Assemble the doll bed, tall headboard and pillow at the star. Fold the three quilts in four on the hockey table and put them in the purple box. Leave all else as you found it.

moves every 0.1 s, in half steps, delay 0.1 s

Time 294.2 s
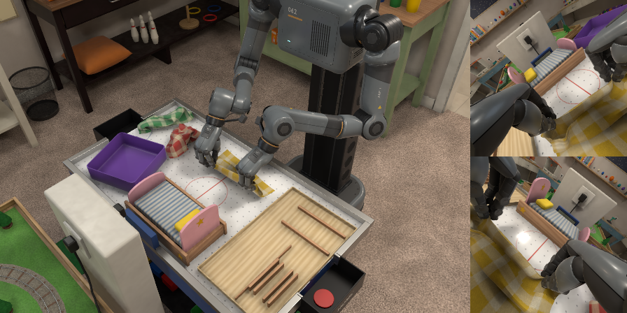C544 R472756513503600497439499421000t515537624i524550625m506551626r487547621e505729620 L503750484497600504578500562000t516461624i524448625m506448625r487452621e604730527

R506472508 L512480510
R509466509 L514476513
R510460511 L516472514500500500500
R511458512 L518470518
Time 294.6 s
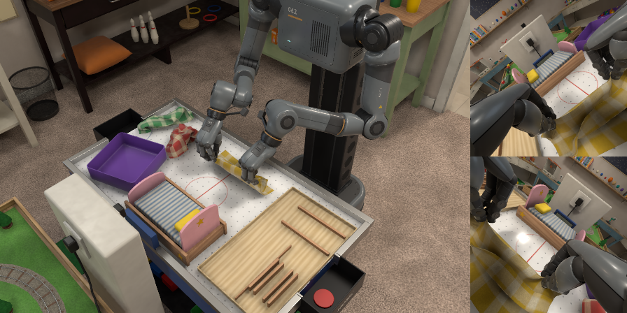C544 R474750515503600497439499421000t515537624i524550625m506551626r487547621e505729620 L505745486496600503578501563000t516461624i524448625m506448625r487452621e605730528

R514458513 L521472518
R515460517500502500500 L521474518
R518460518 L520474521
R520464521 L521476523500500500500
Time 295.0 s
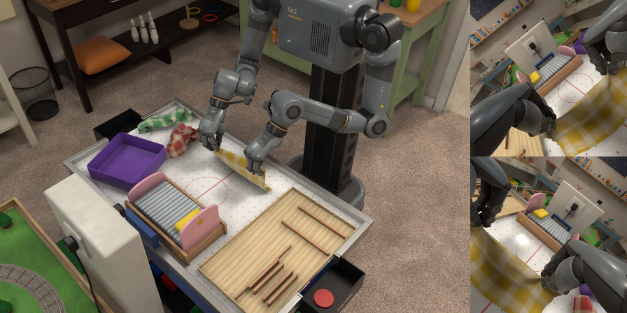C544 R477741518503600496439499421000t515537624i524550625m506551626r487547621e506729621 L510739490496600503578501563000t516461624i524448625m506448625r487452621e607730529

R523468522 L523478522
R525472526 L523478522
R526472525 L523478522
R526472525 L522478520
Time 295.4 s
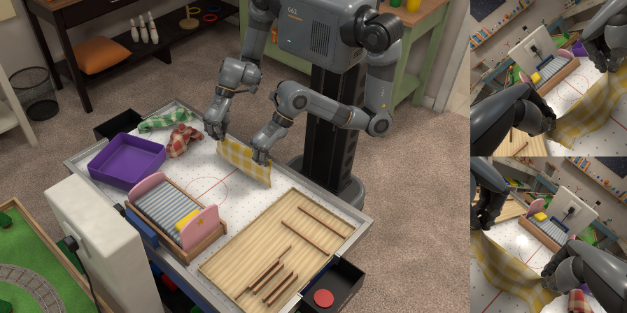C544 R483733524503600496438499421000t515537624i524550625m506551626r487547621e508730623 L515733496496600503578501563000t516461624i524448625m506448625r487452621e610731532

R525474526 L520480521
R524478524 L519482519
R519480519 L515484517
R514484513 L513488511
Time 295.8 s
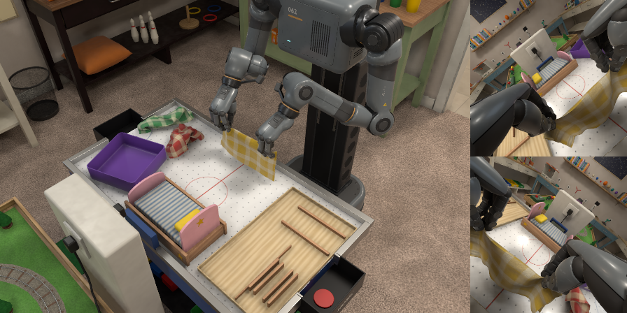C544 R488728529503600496438499421000t515537624i524550625m506551626r487547621e510730625 L519729500496600503578501563000t516461624i524448625m506448625r487452621e612731534

R509490509 L508492507
R505496504 L505496504
hold
hold
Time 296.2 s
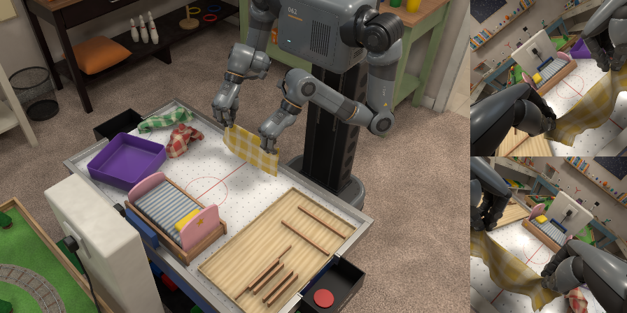C544 R489727530503600496438499421000t515537624i524550625m506551626r487547621e510730625 L520728501496600503578501563000t516461624i524448625m506448625r487452621e612731534

R500500500
hold
hold
hold
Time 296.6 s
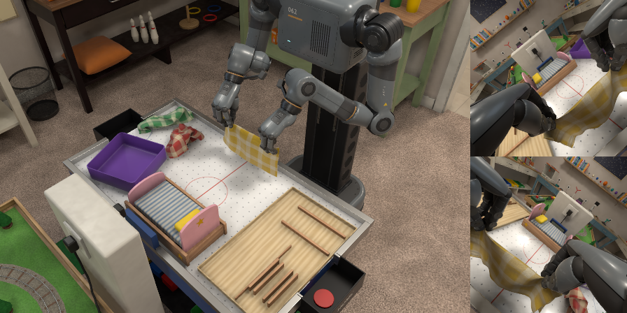C544 R489727530503600497438499421000t515537624i524550625m506551626r487547621e510730625 L520728501496600503578501563000t516461624i524448625m506448625r487452621e612731534

hold
hold
hold
hold
